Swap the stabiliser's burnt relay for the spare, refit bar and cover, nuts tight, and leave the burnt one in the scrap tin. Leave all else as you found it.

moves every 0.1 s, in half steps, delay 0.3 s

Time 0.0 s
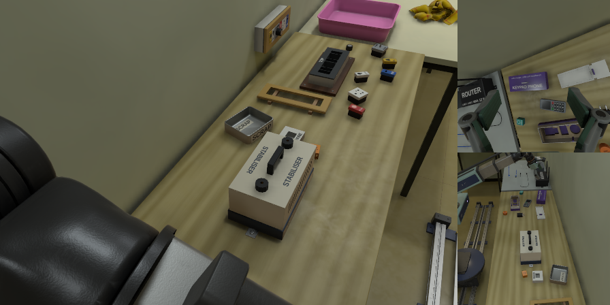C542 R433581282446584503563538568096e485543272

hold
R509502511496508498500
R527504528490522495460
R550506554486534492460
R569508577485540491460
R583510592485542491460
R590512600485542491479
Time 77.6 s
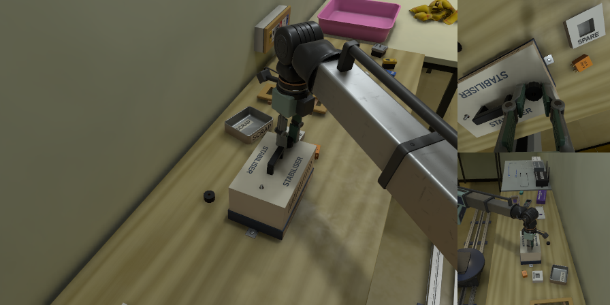C542 R530629406500600500579500561026e540575383

R500500500500410500500
R500500500500376500500
R500500500500364500500
R500500500500360500500
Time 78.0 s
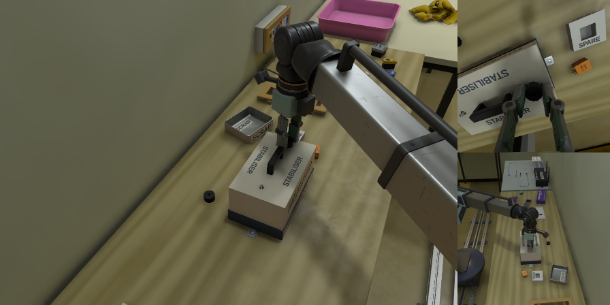C542 R530629406500600500570500571026e540575383

R500500500500358500500
R500500500500358500500
R500500500500358500500
R500500500500360500500
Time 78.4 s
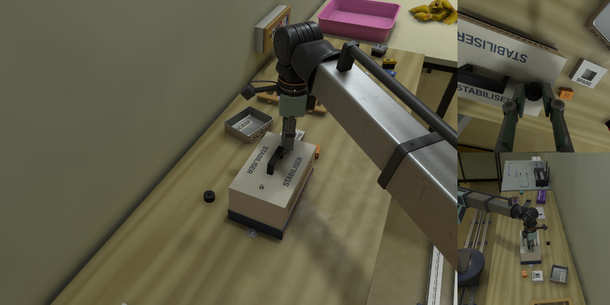C542 R530629406500600500500500600026e539575383

R500498500500360500500
R500498500500358500500
R500498500500358500500
R500498500500358500500
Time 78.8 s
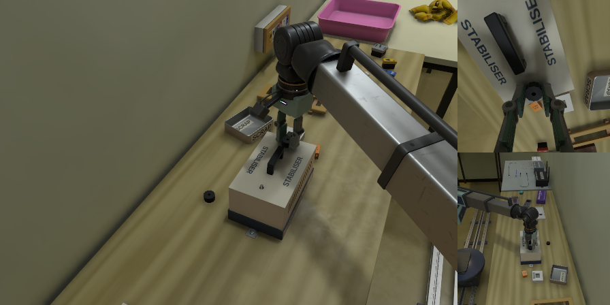C542 R530629406500600500427500568026e539575383

R500498500500358500500
R500498500500358500500
R500498500500358500500
R500498500500360500500
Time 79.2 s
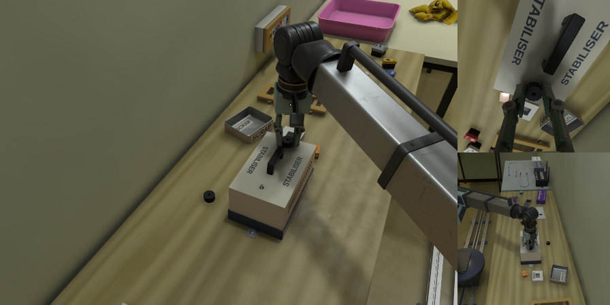C542 R530629406500600500400500492026e539575383

R500498500500360500500
R500498500500360500500
R500498500500358500500
R500496500500358500500
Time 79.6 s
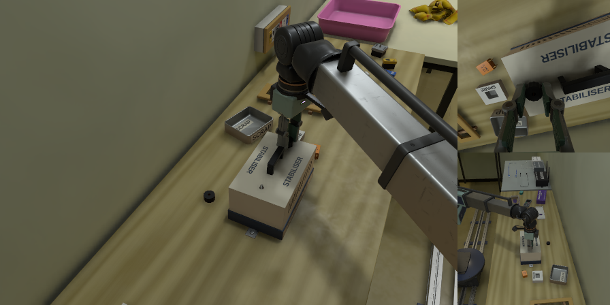C542 R530629406500600500438500422026e540575383

R500496500500358500500
R500496500500358500500
R500496500500358500500
R500496500500358500500
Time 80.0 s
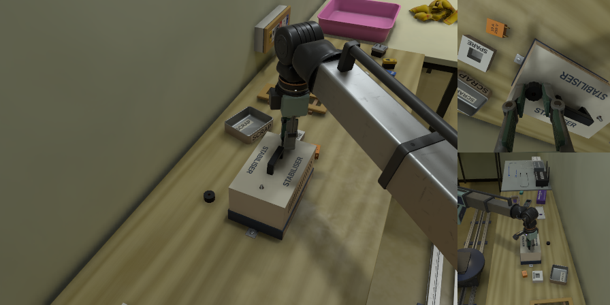C542 R530629406500600500515500401026e540575383

R500496500500360500500
R500496500500360500500
R500496500500366500500
R500496500500404500500
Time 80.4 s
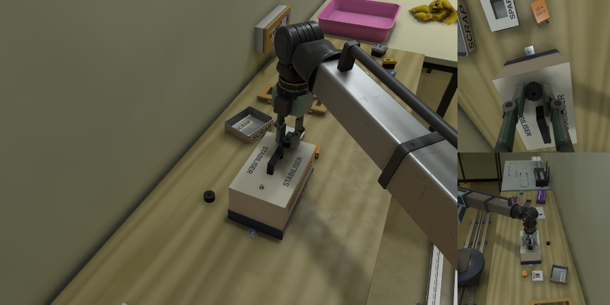C542 R530628406500600500583500444026e540575383

R500496500500448500500
hold
hold
hold
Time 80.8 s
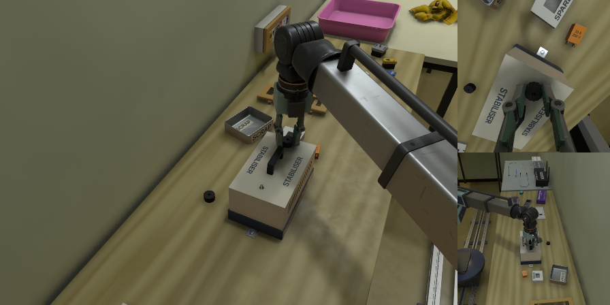C542 R530628406500600500600500510026e540575383

hold
R500496500500504500511
R500496500500514500500
R500496500502550499500
R500498500500590500500
R500502500500622500500
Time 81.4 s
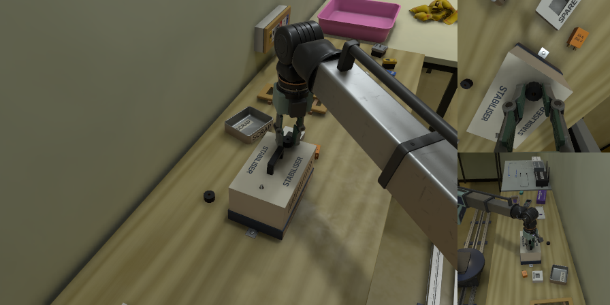C542 R530628406500600500599500513026e540575383

R500502500500634500500
R500502500500638500500
R499500498500638500500
R500500500500638500500
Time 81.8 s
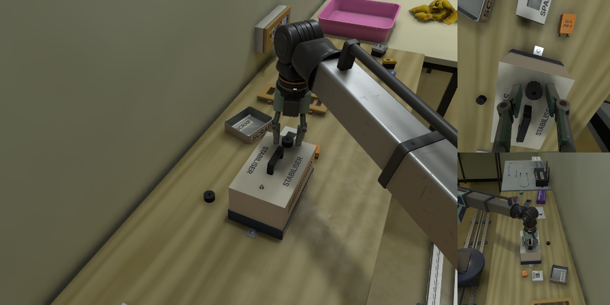C542 R530628406500600500596500472037e540574383

R500500500500638500500
R500500500500638500500
R500500500500638500500
R500500500500638500500
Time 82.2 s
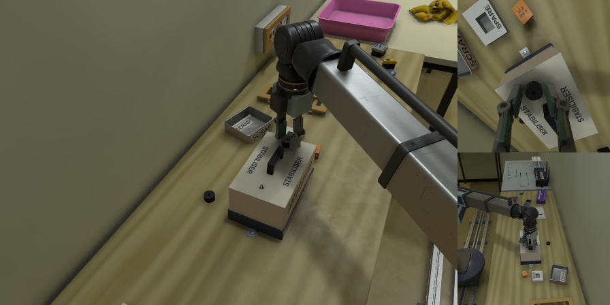C542 R530628406500600500546500411037e540575383

R500502500500638500500
R500502500500638500500
R500502500500638500500
R500500500500638500500
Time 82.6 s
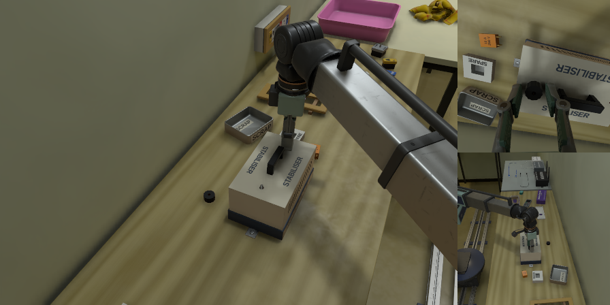C542 R530628406500600500468500405037e539575383

R500500500500638500500
R500500500500638500500
R500500500500638500500
R500500500500638500500
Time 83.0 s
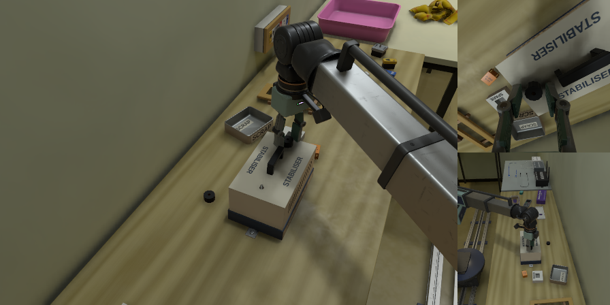C542 R530628406500600500410500457037e539575383

R500500500500638500500
R500500500500638500500
R500502500500638500500
R500502500500638500500
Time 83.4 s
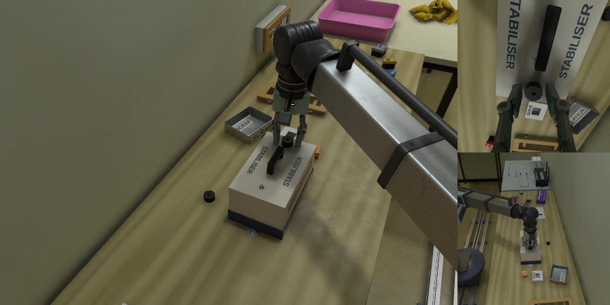C542 R530628406500600500406500535037e539575383

R500502500500630500500
R500500500500594500500
hold
hold
